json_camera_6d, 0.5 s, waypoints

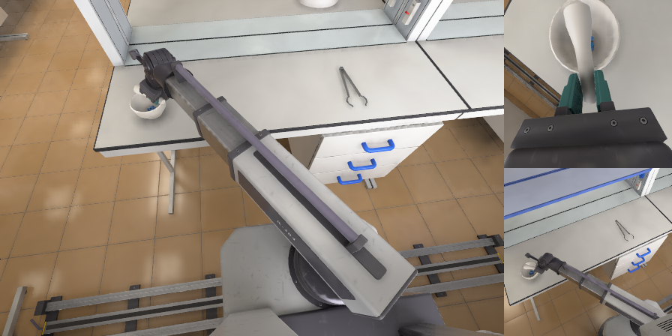R -325 -244 765, -42 19 89, 52 -75 41, 21. Camera 672, 0 -48 -88
{"arm": {"position": [-0.325, -0.244, 0.765], "rotation": [-0.741, -0.635, -0.219, 0.522, -0.750, 0.407], "gripper": 0.021}}

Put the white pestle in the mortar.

{"arm": {"position": [-0.327, -0.242, 0.770], "rotation": [-0.765, -0.623, -0.163, 0.521, -0.747, 0.413], "gripper": 0.000}}
